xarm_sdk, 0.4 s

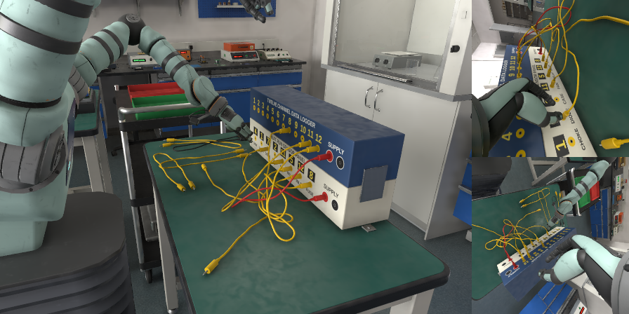R 503 -98 452, 45 -38 -80, 0 90 -43, 9, tips 13 24 104, 13 54 105, 5 37 63. L 585 193 94, 61 14 -78, -27 96 -4, 8, tips 13 -25 104, 13 -54 105, 5 -37 62. Base. Camera 218 -733 458, 31 87 -39, 94 -34 -1
right.set_servo_cartesian([503.3, -98.0, 452.0, -151.8, 24.2, -167.5])
right.set_gripper_position(91)
right.move_thumb(12.8, 24.2, 104.2)
right.move_index(13.2, 54.2, 105.3)
right.move_middle(5.0, 36.6, 62.7)
left.set_servo_cartesian([585.4, 193.0, 93.7, -176.8, 38.3, -162.3])
left.set_gripper_position(85)
left.move_thumb(12.8, -24.8, 104.5)
left.move_index(13.3, -54.0, 105.4)
left.move_middle(4.7, -36.9, 62.0)
base.move(0.0, 0.0, 0.0)

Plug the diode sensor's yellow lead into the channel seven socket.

right.set_servo_cartesian([503.5, -98.2, 451.9, -151.8, 24.2, -167.5])
right.set_gripper_position(92)
right.move_thumb(12.9, 24.3, 104.2)
right.move_index(12.4, 55.2, 105.4)
right.move_middle(4.9, 36.6, 62.8)
left.set_servo_cartesian([547.1, 196.1, 97.5, -177.9, 38.6, -145.6])
left.set_gripper_position(83)
left.move_thumb(12.8, -24.6, 104.5)
left.move_index(13.2, -54.1, 105.4)
left.move_middle(4.6, -36.8, 62.1)
